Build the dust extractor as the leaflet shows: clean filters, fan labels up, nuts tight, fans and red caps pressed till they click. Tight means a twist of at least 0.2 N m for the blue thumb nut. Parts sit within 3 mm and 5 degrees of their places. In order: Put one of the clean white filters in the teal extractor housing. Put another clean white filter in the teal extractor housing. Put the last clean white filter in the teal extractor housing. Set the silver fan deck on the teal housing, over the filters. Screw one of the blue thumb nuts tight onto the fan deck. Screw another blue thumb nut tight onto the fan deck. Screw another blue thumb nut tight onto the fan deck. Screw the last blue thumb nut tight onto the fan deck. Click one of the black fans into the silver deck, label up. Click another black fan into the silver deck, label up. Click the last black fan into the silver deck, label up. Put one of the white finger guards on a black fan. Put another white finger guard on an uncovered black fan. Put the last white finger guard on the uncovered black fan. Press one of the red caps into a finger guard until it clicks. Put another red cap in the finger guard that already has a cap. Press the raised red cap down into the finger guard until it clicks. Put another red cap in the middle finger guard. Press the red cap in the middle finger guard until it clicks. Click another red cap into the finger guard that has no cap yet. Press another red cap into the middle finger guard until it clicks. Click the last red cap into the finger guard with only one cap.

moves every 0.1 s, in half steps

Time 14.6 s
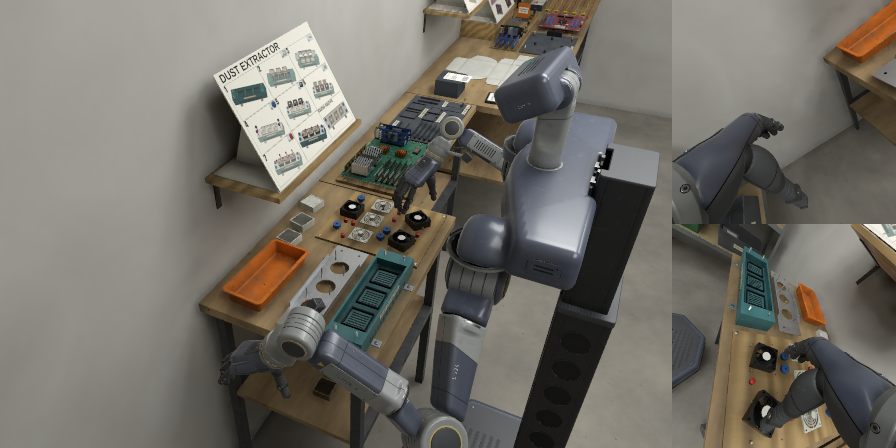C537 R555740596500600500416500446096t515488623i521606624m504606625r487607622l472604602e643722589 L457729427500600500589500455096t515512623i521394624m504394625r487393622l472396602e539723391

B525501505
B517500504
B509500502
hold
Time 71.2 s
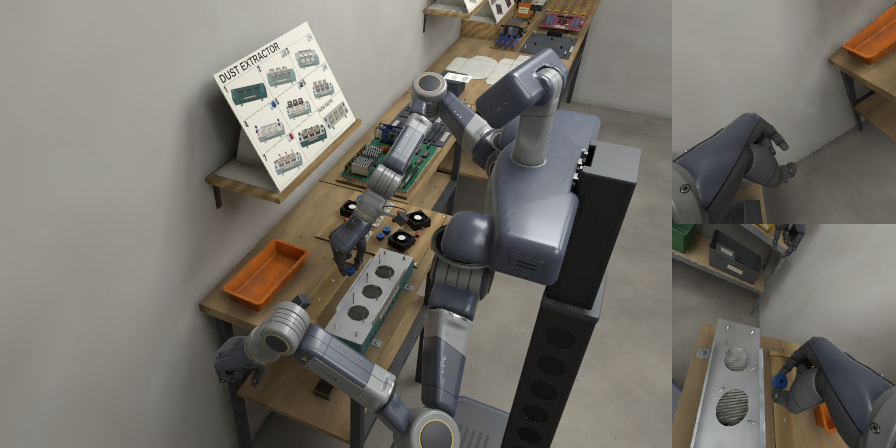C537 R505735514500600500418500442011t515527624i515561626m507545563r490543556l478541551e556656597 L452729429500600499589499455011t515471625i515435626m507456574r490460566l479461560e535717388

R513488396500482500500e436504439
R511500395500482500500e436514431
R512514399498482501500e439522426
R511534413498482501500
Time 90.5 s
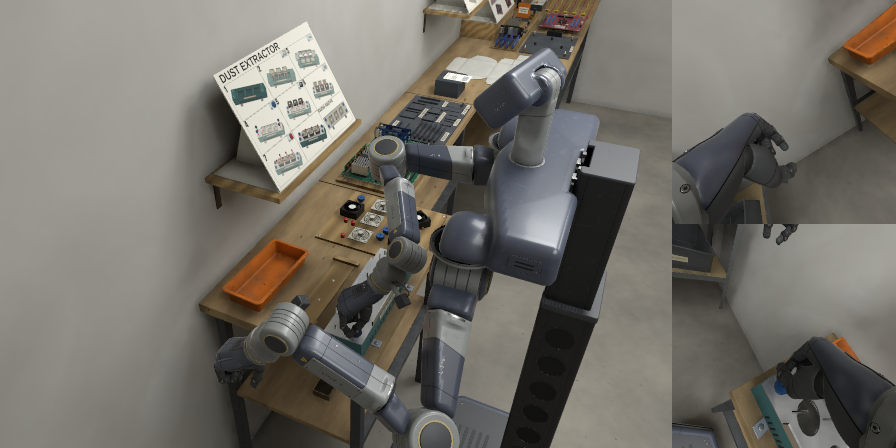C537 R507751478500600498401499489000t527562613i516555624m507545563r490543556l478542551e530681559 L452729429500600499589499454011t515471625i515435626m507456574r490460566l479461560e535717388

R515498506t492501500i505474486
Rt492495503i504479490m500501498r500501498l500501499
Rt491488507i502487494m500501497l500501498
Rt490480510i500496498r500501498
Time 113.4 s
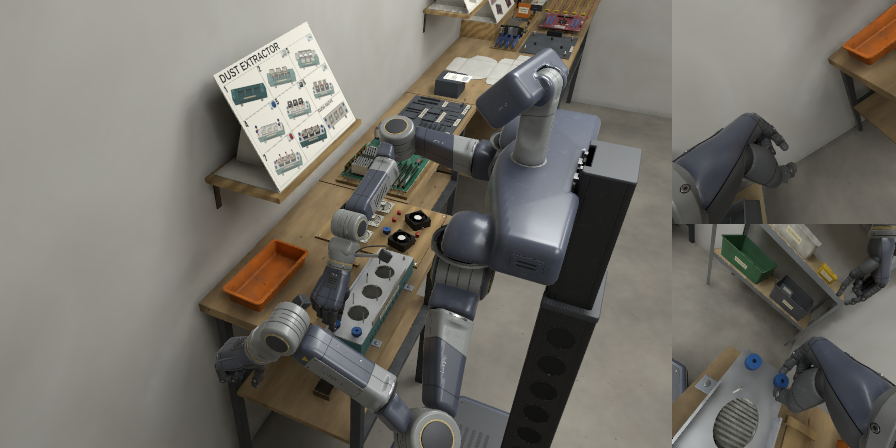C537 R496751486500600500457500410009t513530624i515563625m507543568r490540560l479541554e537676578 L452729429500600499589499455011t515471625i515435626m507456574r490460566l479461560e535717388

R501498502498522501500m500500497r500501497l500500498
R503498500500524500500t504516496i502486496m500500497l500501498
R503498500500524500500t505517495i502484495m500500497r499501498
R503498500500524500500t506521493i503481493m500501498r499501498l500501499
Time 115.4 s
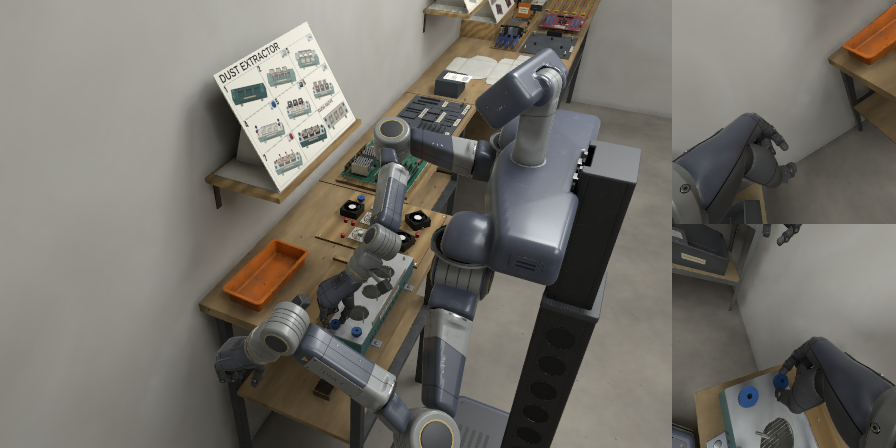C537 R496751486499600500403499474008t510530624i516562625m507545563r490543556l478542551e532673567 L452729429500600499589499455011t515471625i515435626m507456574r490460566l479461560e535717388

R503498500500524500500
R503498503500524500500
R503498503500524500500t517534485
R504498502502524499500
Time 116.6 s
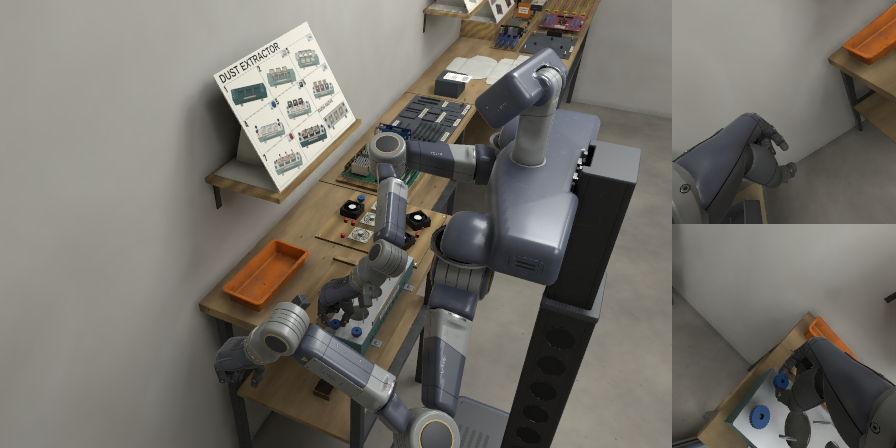C537 R495751486500600500403500525008t509530624i516562625m507545563r490543556l478542551e529677554 L452729429500600499589499455011t515471625i515435626m507456574r490460566l479461560e535717388

R504498502500526500500
R504498502502526499500
R504498502502526499500
R507500505500494500500t494522490i505471486
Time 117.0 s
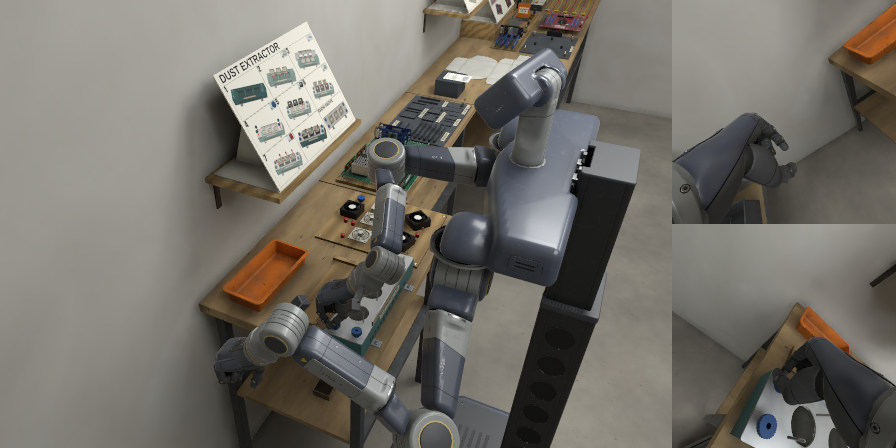C537 R494750485499600500408499540000t528551616i516557624m507545563r490543556l478542551e528678550 L452729428501600500589499455011t515471625i515435626m507456574r490460566l479461560e535717388

Rt490499502i505477488
Rt491499503i505476487
Rt492500502
Ri505475487
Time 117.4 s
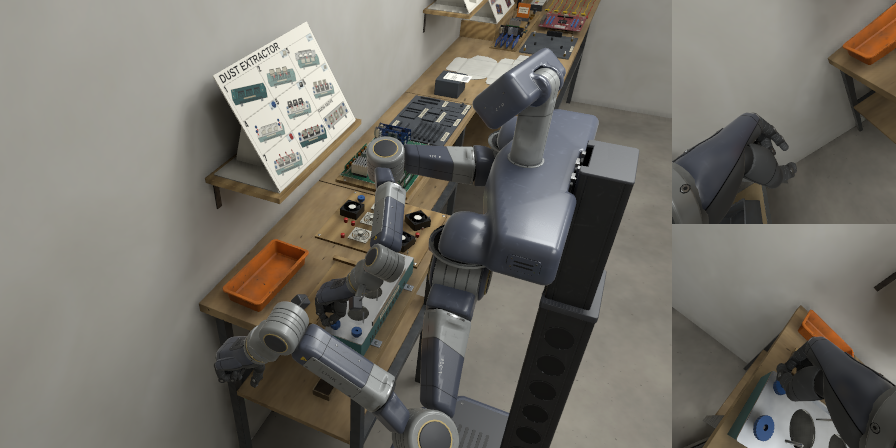C537 R494751486499600499407499536000t527560612i517555623m507545563r490543556l478542551e529678552 L452729429500600499589499454011t515471625i515435626m507456574r490460566l479461560e535717388

hold
Rt492500501
Rt492495504i504479490m500501498r500501498l500501498
Rt491488507i502487494m500501497
Rt490480509i500495497r500501498
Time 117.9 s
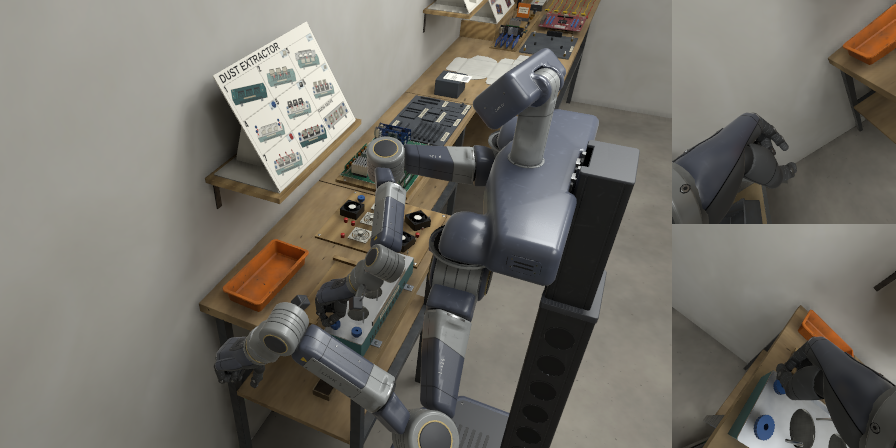C537 R494751486499600499407499536000t527560613i516555624m507545561r490544555l478542550e529678552 L452729429501600499589499455011t515471625i515435626m507456574r490460566l479461560e535717388

Rt490475510i499502500m500501499l500500499
Rm500499503r500499502l501499502
Rt491485506i500494498m500499506r500498504l501498504
Rt493498501i503481493r500498505
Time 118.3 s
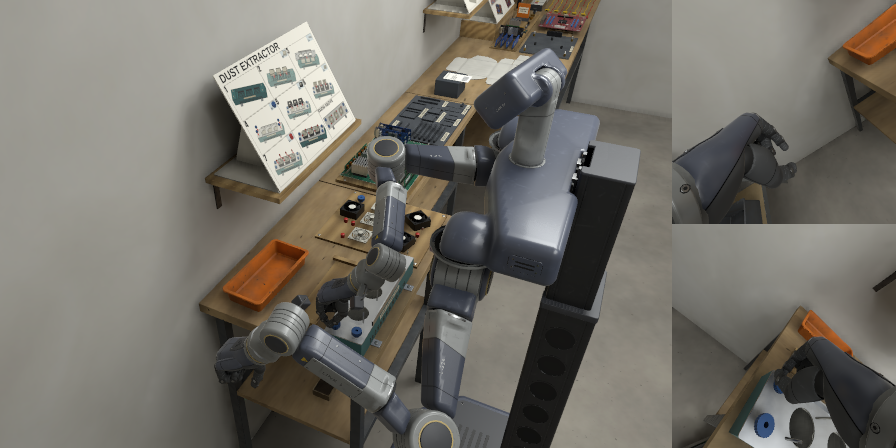C537 R494750485498600499407499536000t525552617i516559624m507545563r490543556l478542551e529678552 L452729429500600499589499455011t515471625i515435626m507456574r490460566l479461560e535717388

R511504501t495509495i506471485r500500502e503538510
Rt495510494i506471485m500500499r500501499l500500499e506564511
Rl500501498e510574510
Rt495510495i506472486e514572507
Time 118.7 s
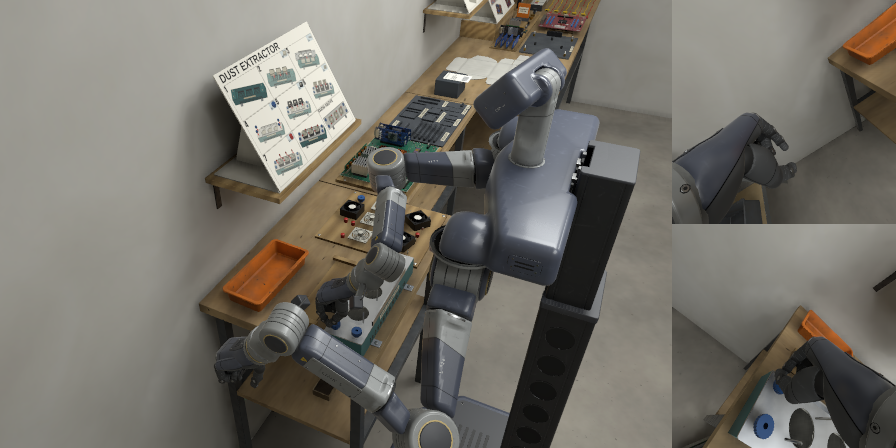C537 R494750485499600499407499536000t524553617i516557624m507545565r490543557l478541552e530688554 L452729429501600499589499455011t515471625i515435626m507456574r490460566l479461560e535717388

Rm499500499r499500499e515566503
Rt494503499i504479491m499500501r499500501l500500501
R514498501t492483505i501500498m500499505r500498504e506520501
R514496501t491466507i499517501m500497507r501496506l501497505e503510500
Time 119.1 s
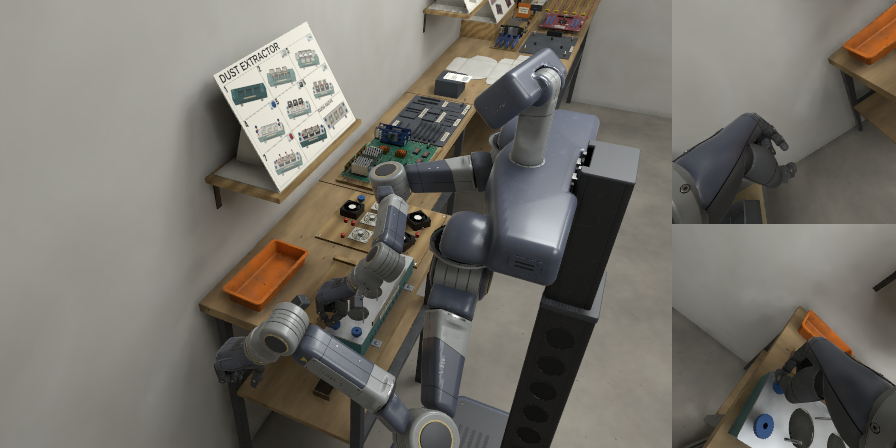C537 R494750485499600499407499536000t524553617i516557624m506545564r490543557l478542552e532697554 L452729429500600499589499454011t515471625i515435626m507456574r490460566l479461560e535717388

R513494500t491462507i499521501m500499508r500498507l501498506
R511492501t489457507i498520501
R507494499t493466502i500508500m500501504r500501503l500500504
R500480500500498500500t498492500r500500502l500500502
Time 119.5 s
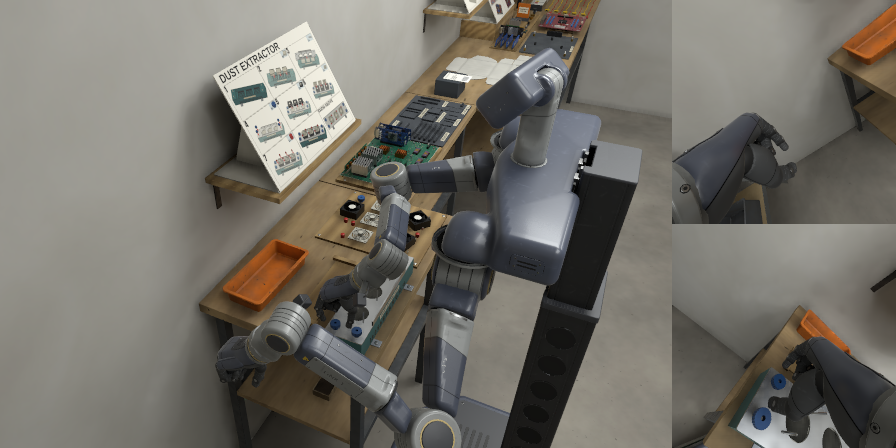C537 R496748485499600499406500535036t513510624i515579625m506543573r490540565l479539558e532697554 L452729429500600499589499455011t515471625i515435626m507456574r490460566l479461560e535717388

R501470502500496500500t501504500i500499500r500500501
R510472525500488500500t502508500
R522478555500478500500t502506500e516488575
R528484578500470500500e530488602
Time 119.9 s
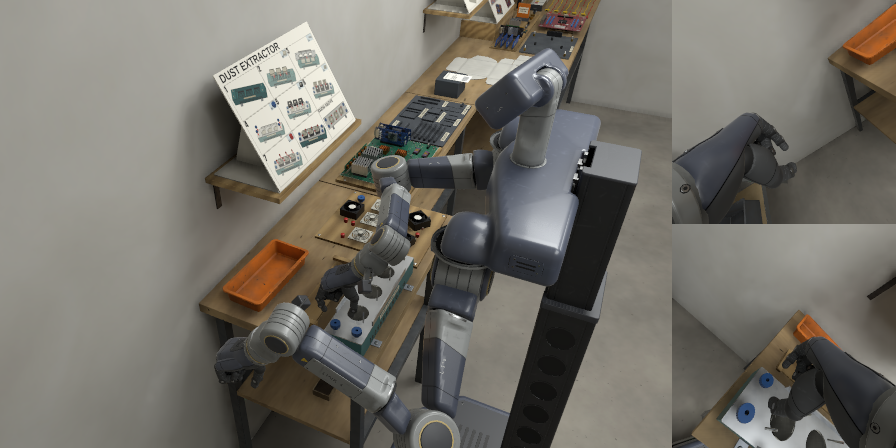C537 R497743489500600499404500529032t514514624i515578625m506543575r490540566l479539559e533695563 L452729428500600500589499454011t515471625i515435626m507456574r490460566l479461560e535717388

R533486590500466500500e547490617
R535486593500466500500e562492620
R535488593500466500500e577488615
R534488591500464500500e594486614
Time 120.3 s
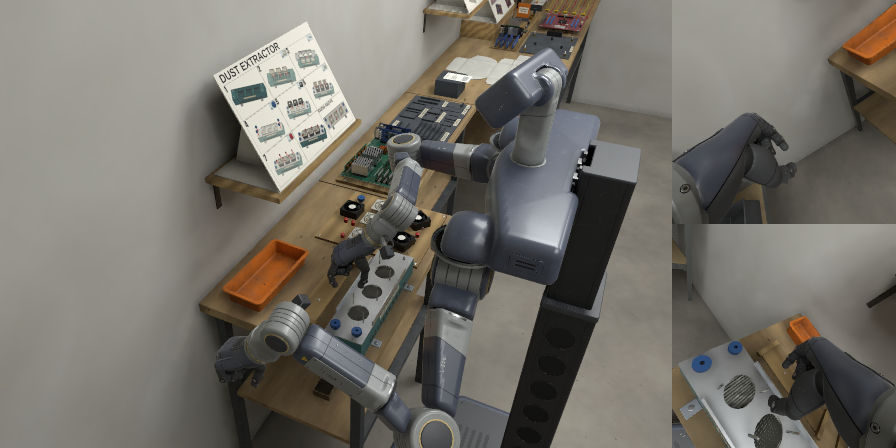C537 R503740508500600499400500504030t515516624i515578625m506543575r490540566l479539559e547692589 L452729429500600499589499454011t515471625i515435626m507456574r490460566l479461560e535717388

R535488593500464500500e609484604
R535490593500466500500e620482592
R535492593500466500500e629478578
R534496594500464500500
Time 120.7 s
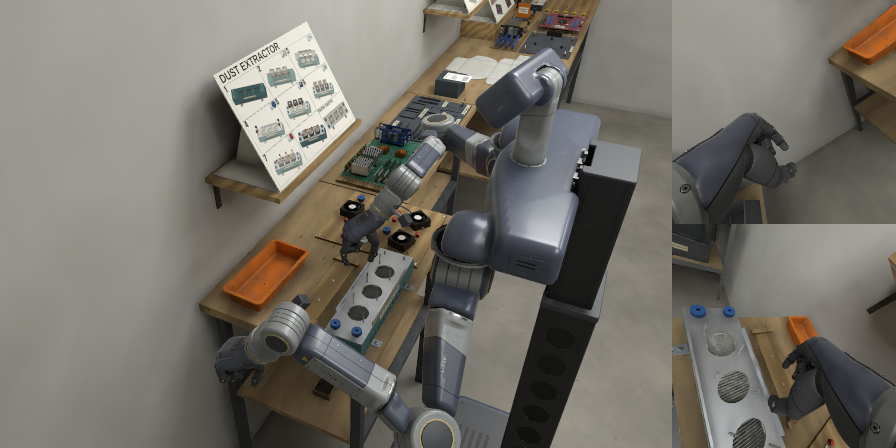C537 R512738531500600499403499474030t515516624i515578625m506543575r490540566l479539559e573688610 L452729429500600499589499455011t515471625i515435626m507456574r490460566l479461560e535717388

R534498594500464500500
R534502594500464500500
R534506594502464499500
R534512594502464499500
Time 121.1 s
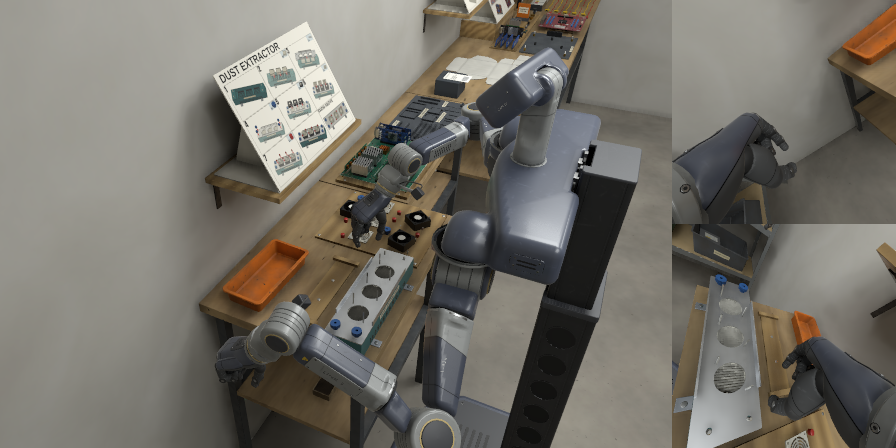C537 R518738549500600499412499452030t515516624i515578625m506543575r490540566l479539559e601684616 L452729429500600499589499454011t515471625i515435626m507456574r490460566l479461560e535717388

R535516593500464500500
R534520591500464500500
R533526587500464500500e542532488
R532532585503462500500e526524491
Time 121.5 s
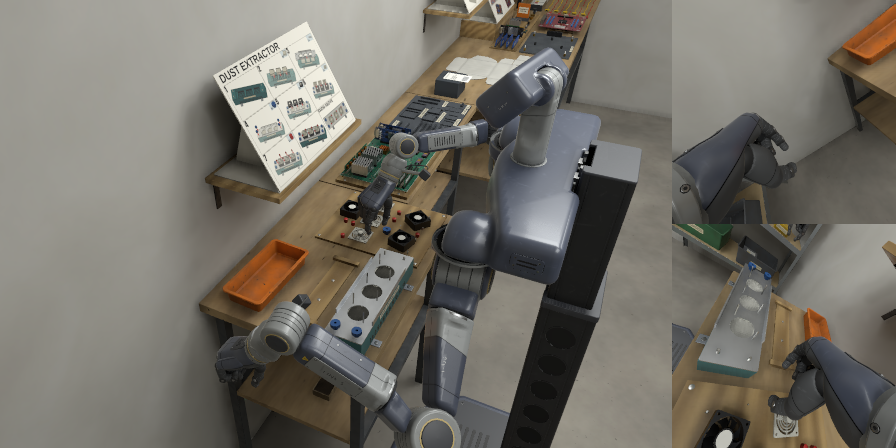C537 R526743572500600499430499428030t515516624i515578625m506543575r490540566l478539559e616690615 L452729429500600499589499455011t515471625i515435626m507456574r490460566l479461560e535717388

R532534585503462500500e515522493
R529536580500466500500e503520495
R526536572500470500500e498526494
R522532555503478500500e493524495
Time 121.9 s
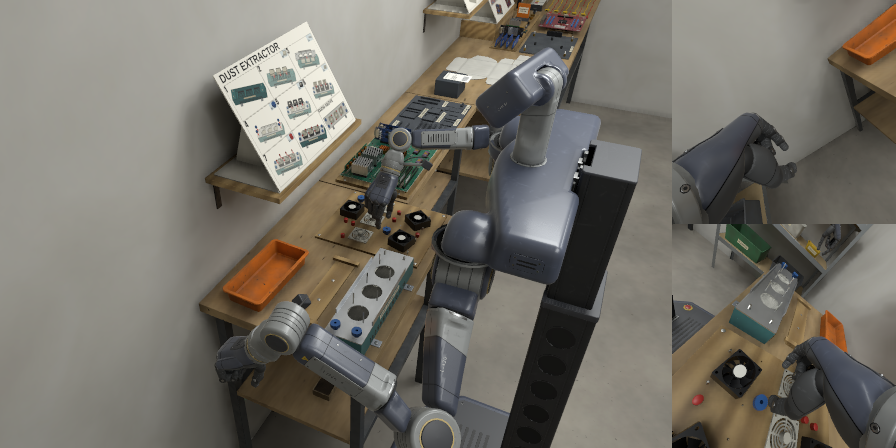C537 R532751590500600499451499413030t515516624i515578625m506543575r490540566l478539559e618696613 L452729429500600499589499455011t515471625i515435626m507456574r490460566l479461560e535717388

R515528534503488500500
R508516516502494499500
hold
R500500500
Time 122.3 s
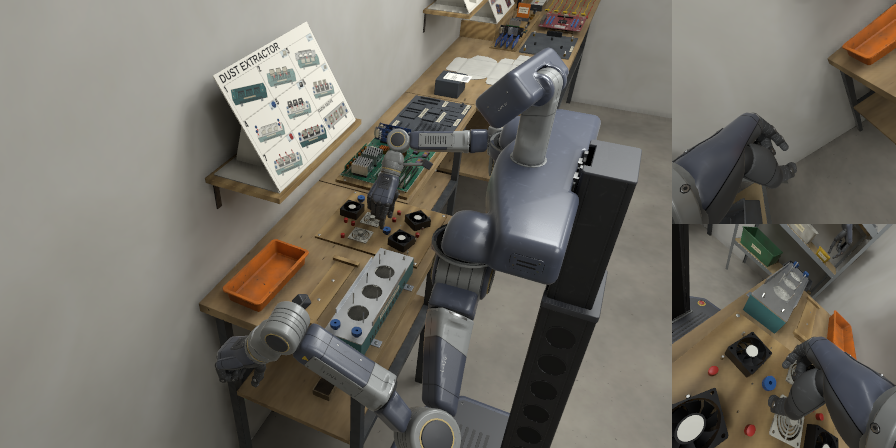C537 R534755595500600499456499410030t515516624i515578625m506543575r490540566l478539559e618698612 L452729429500600499589499455011t515471625i515435626m507456574r490460566l479461560e535717388

hold
hold
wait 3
R500500497
hold
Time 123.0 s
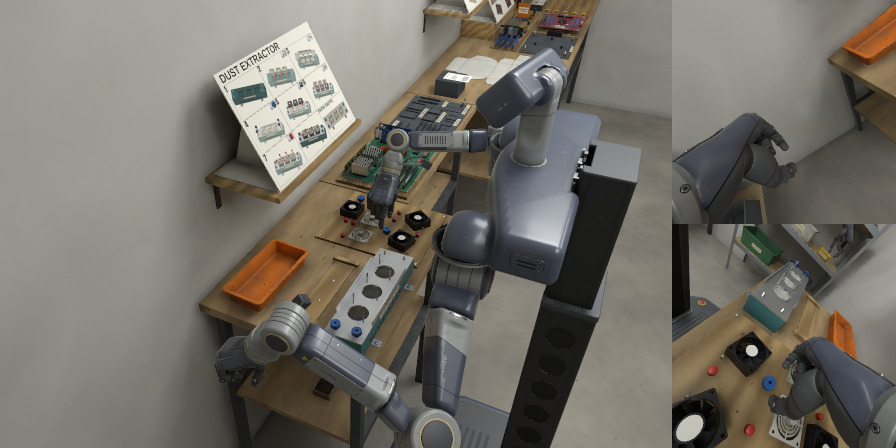C537 R533755595500600500456500410030t515516624i515578625m506543575r490540566l479539559e617698612 L452729429500600499589499455011t515471625i515435626m507456574r490460566l479461560e535717388

hold
R503498500
R504502499t500504500i500495500
R507510499500502500500
R509516498
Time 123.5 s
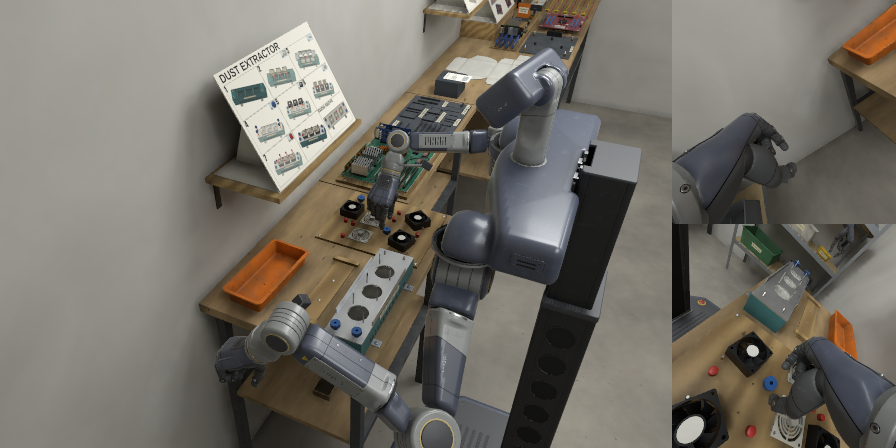C537 R534756594500600500456500410026t515518624i515574625m506543575r490540566l478539559e618698612 L452729429500600499589499455011t515471625i515435626m507456574r490460566l479461560e535717388

R507518499t500503500i500496500
R503520500t500503500i500496500
R501520502t500503500i500496500
R502518499t500504500i500496500
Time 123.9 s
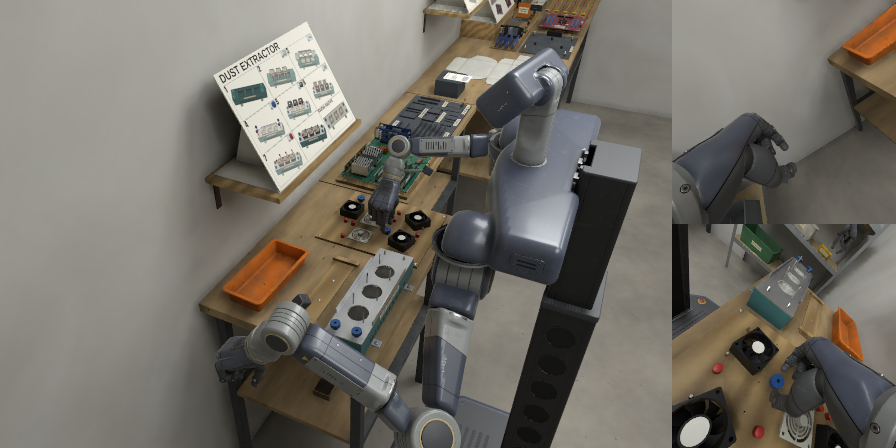C537 R535760595500600500455500410020t515521624i515570625m506543575r490540566l479539559e618701611 L452729429500600499589499455011t515471625i515435626m507456574r490460566l479461560e535717388

R502514499i500496500
R502508499t500504500i500496500
Rt500503500i500496500
Rt499504500i500496500
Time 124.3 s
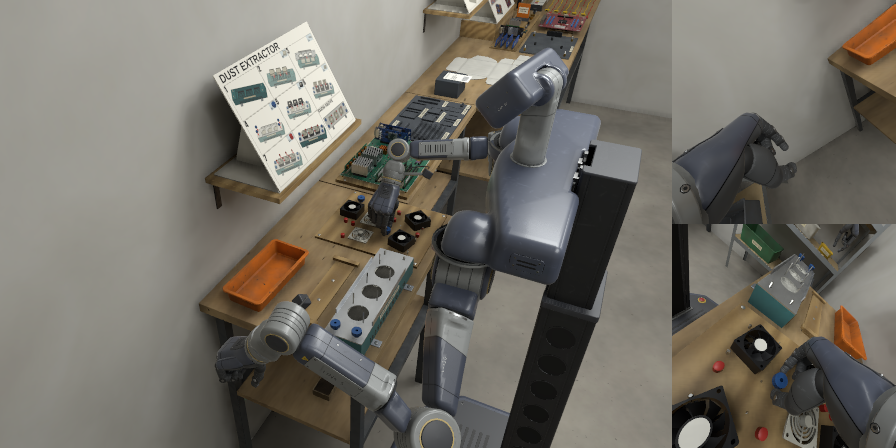C537 R535763594500600500455500410014t516526624i515566625m506543575r490540566l478539559e618702611 L452729429500600499589499455011t515471625i515435626m507456574r490460566l479461560e535717388

Rt499504500i500496500
Rt500501500i500498500
Rt501504499i501495499m500500499
Rt501509498i501490497m500500497r500500497l500500498
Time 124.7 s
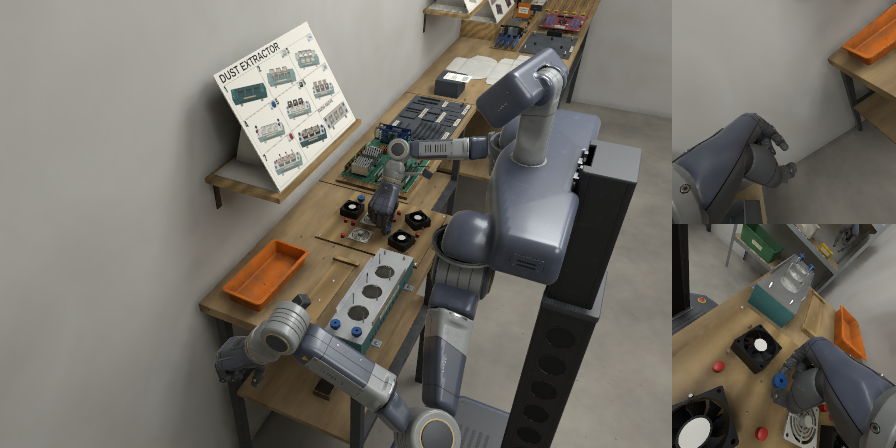C537 R535763594500600500455500410012t515527624i515564626m507543574r490540566l479539559e618702611 L452729429500600499589499455011t515471625i515435626m507456574r490460566l479461560e535717388

Rt501514496i502486495l501500497
Ri502487496m500500497r500500497
R502494499t501515496i502487496m500500497r500500497l501501498
R502480496m500500497r500500497l501500498
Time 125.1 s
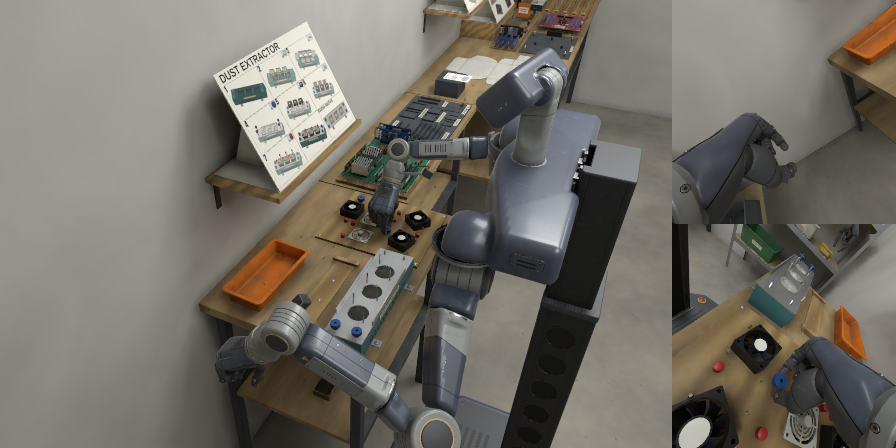C537 R535762594500600500455500410010t515528624i515563625m507543571r490540562l479540556e618702611 L452729429500600499589499455011t515471625i515435626m507456574r490460566l479461560e535717388

R501464486501496502500m500500497l500500498e496478508
R499450467501484502500m500500497r500500497l500500498
R495444447500474500500
R492448424499468498500t502514496m500500497r500501497l500501498
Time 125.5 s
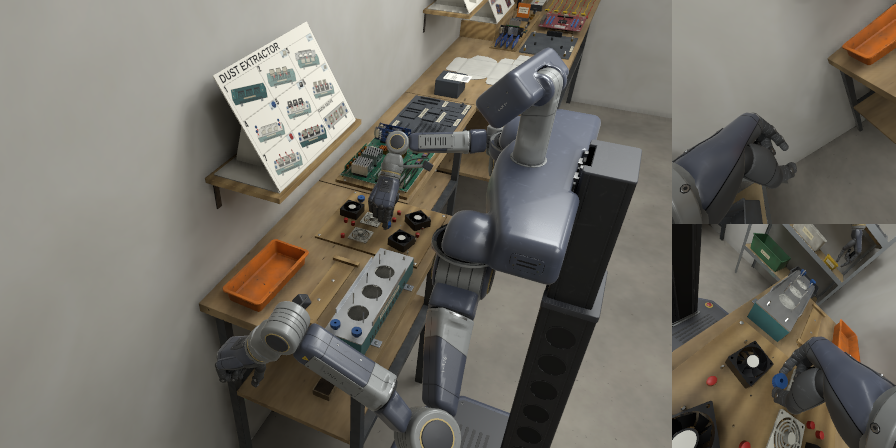C537 R534752588500600501466500406010t515528624i515563625m507544567r490540559l479540554e616697613 L452729429500600499589499455011t515471625i515435626m507456574r490460566l479461560e535717388

R492456408499466498500e448480512
R492460403500466500500t503514496m500500497l500501498e441478510
R491468404500466500500e435486507
R493480410498468501500m500501498r500501499l500501499e430494500
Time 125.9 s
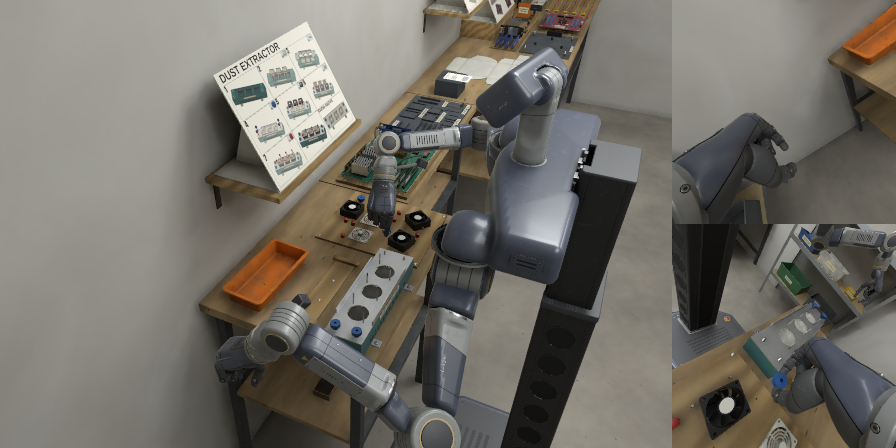C537 R532744567500600501491501400010t515528624i515563625m507544564r490541557l478541552e603693615 L452729429500600499589499455011t515471625i515435626m507456574r490460566l479461560e535717388

R494494427498474501500e441500497
R497512453498484501500
R501522476500492500500r499502499
R501514492
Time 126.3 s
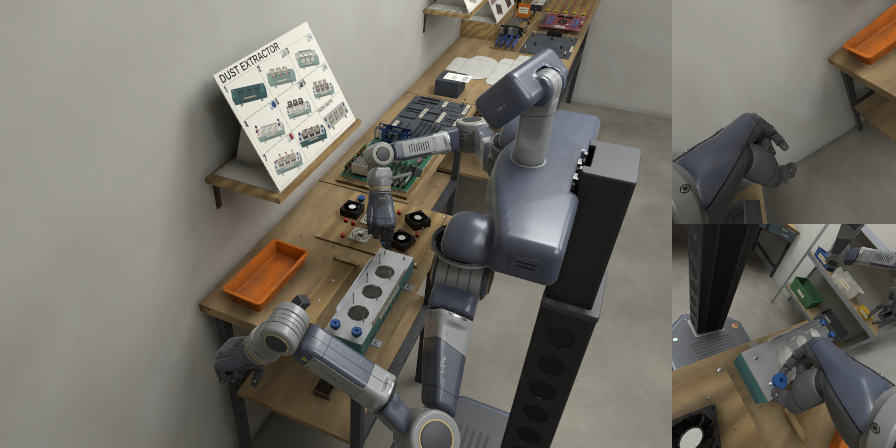C537 R530745556500600500505500400010t516528624i515563625m507545563r490542556l478542551e594694614 L452729429500600499589499455011t515471625i515435626m507456574r490460566l479461560e535717388

hold
R503498500498500501500
hold
hold
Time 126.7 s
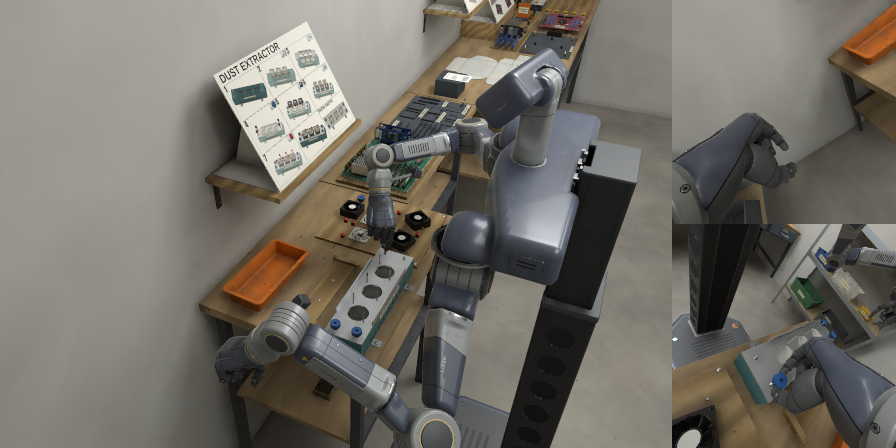C537 R530746555500600500506500400010t516528624i515563625m507545563r490543556l478542551e594695614 L452729429500600499589499455011t515471625i515435626m507456574r490460566l479461560e535717388

hold
R501504502499500498500
R500508500
R502508499
R503508500
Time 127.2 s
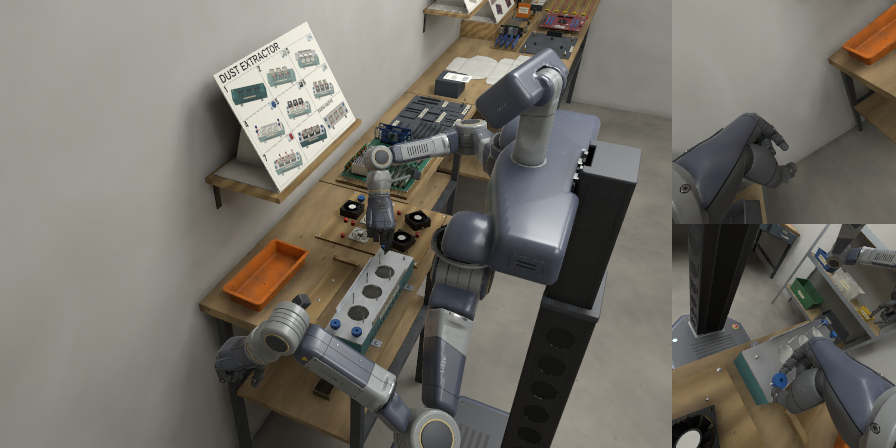C537 R530747555501600499506499400010t516528624i515563625m507545563r490543556l478542551e594696614 L452729429500600499589499455011t515471625i515435626m507456574r490460566l479461560e535717388

R503508500
R501508502
R501510502
R503508500500516500500
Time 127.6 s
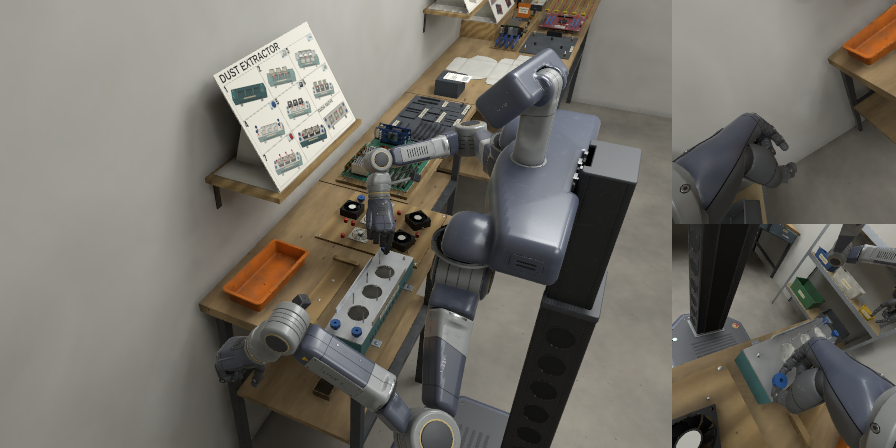C537 R530749555500600499506499400010t516528624i515563625m507545563r490543556l478542551e594697614 L452729429500600499589499455011t515471625i515435626m507456574r490460566l479461560e535717388

R503504500502558499500e555502504
R503502500502592499500
R503502500501598502500e587492501
R503500500501588502500
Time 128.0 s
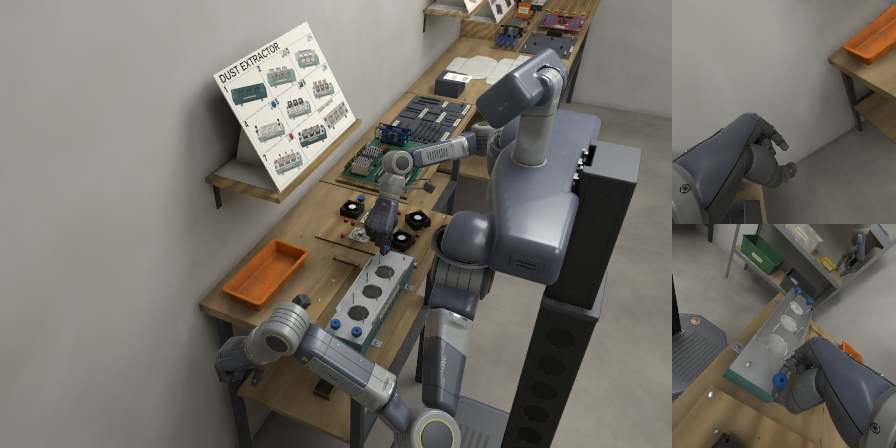C537 R530750555501600500450501413010t515529624i515563625m507545563r490543556l478542551e609696614 L452729429500600499589499454011t515471625i515435626m507456574r490460566l479461560e535717388

R503496500500556500500
R503492500
hold
hold
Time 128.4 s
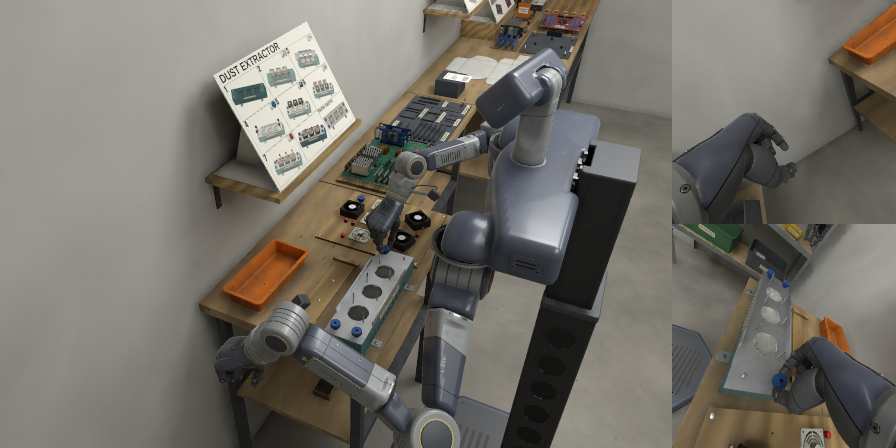C537 R530749555501600500431501428010t515529624i515563625m507545563r490543556l478542551e614695614 L452729429500600499589499455011t515471625i515435626m507456574r490460566l479461560e535717388

hold
R503500500t502510498i502489497
R501504502500500503500t501504499i501496499
Rt500499500i500501500
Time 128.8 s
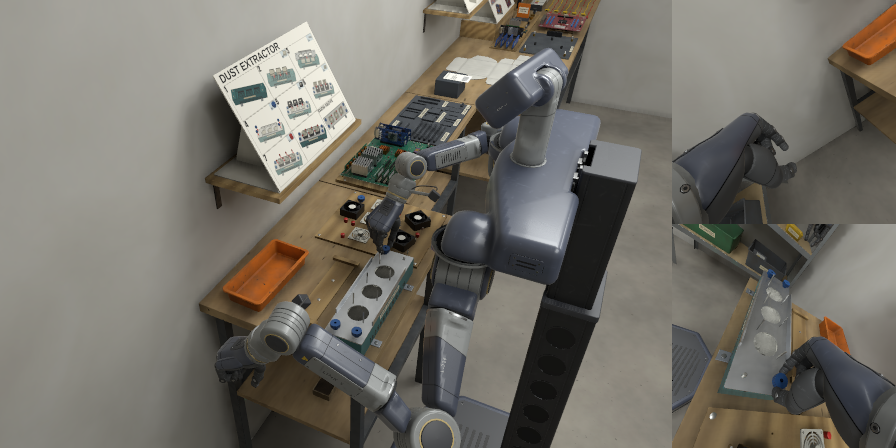C537 R530750555500600499431500428011t515528624i516563625m507545563r490543556l478542551e614696614 L452729429500600499589499455011t515471625i515435626m507456574r490460566l479461560e535717388

R503502503t500498500i499502500
R507502518t500497500i499503500
R514502535t500497500i500503500
R517500548t500498500e535492495
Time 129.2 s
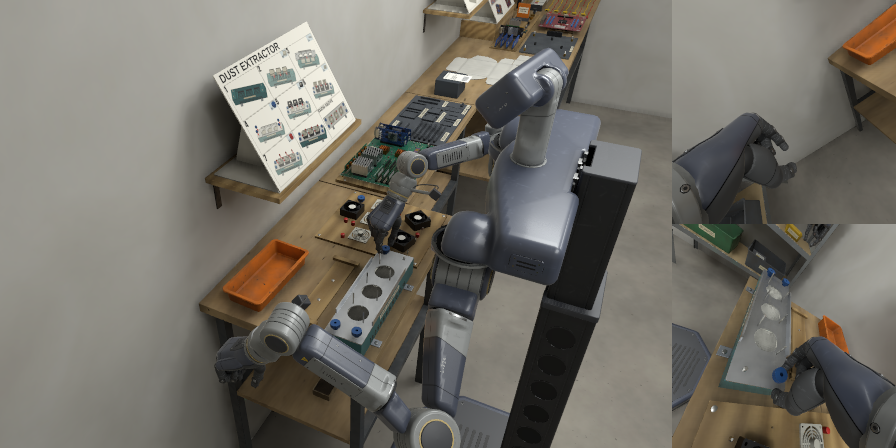C537 R531750559500600499431499428018t515525624i514573626m507545563r490543556l478542551e617696613 L452729429500600499589499455011t515471625i515435626m507456574r490460566l479461560e535717388

R520502549i501494499
R528502518i502489498
R533500480i502491498
R527500454i501496499
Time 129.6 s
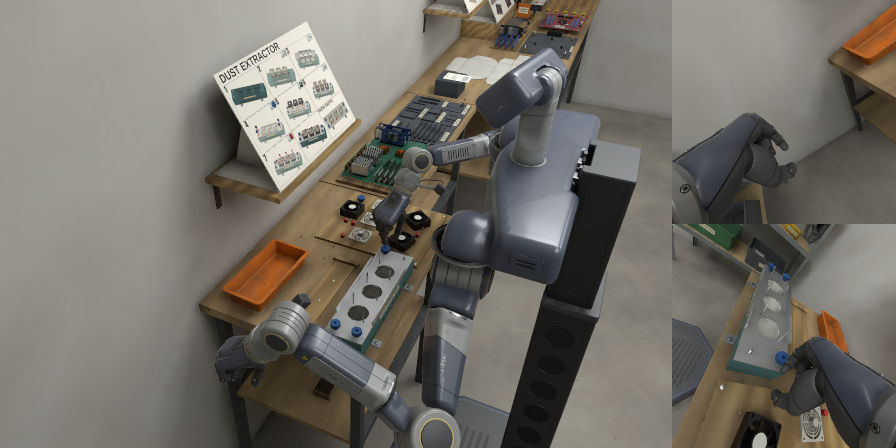C537 R536750563499600500430499428014t514524624i515563624m507545563r490543556l478542551e624695611 L452729429500600499589499454011t515471625i515435626m507456574r490460566l479461560e535717388

R516500440i500503501
R493500457i499508503
R476500484502500499500i499508502m500500502r500499501l500499501e459496510
R472500516m500499506r500499502l500500503e472496507
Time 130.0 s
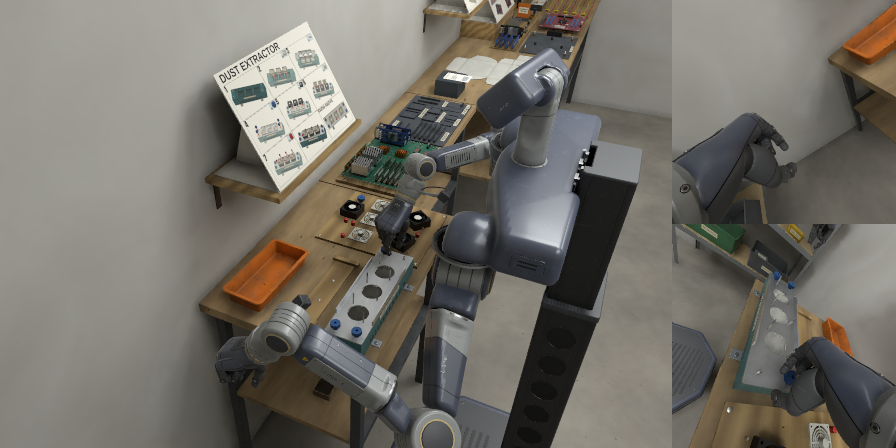C537 R536750555500600500431500428016t515525624i515566625m507544563r490543556l478542551e619695613 L452729428500600499589499455011t515471625i515435626m507456574r490460566l479461560e535717388

R478500542r501497503e494498502
R493500555r500498503e516498497
R511502554r500500502l500500501e532496495
R526502522i501489498r500500502l500499501
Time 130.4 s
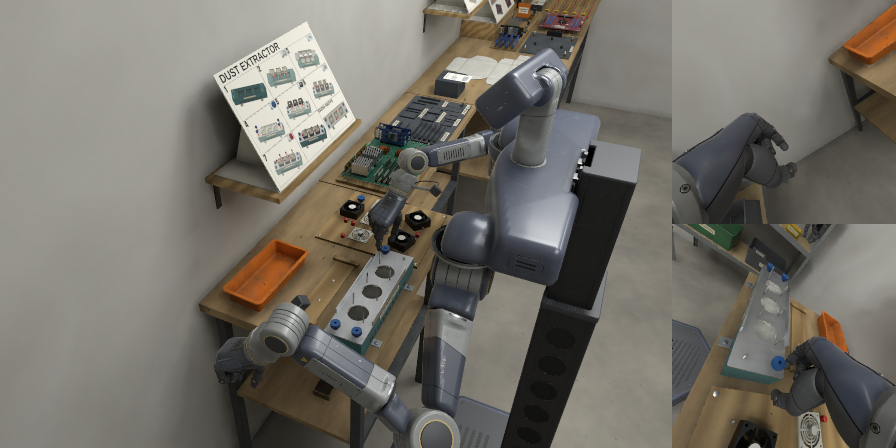C537 R532750562500600500431500428021t514524624i514578626m507543568r490540559l478542554e621695612 L452729428500600499589499455011t515471625i515435626m507456574r490460566l479461560e535717388

R534500485i501490498
R528498456i501495499r500500501
R519498438l501499501
R495500453i500506502
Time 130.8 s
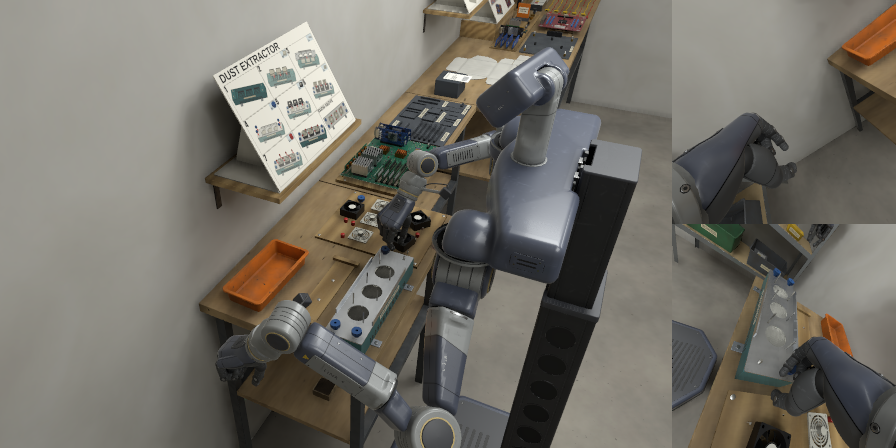C537 R538750557500600500430500428014t514524624i516563624m507543569r490541561l478541555e623695612 L452729429500600499589499454011t515471625i515435626m507456574r490460566l479461560e535717388

R474502485i499506501m500500501r500500501
R471500519i499504501m499500502r500500502l500500502
R479500541e494494502
R493500555i499500500m500500503r500500502e514492499
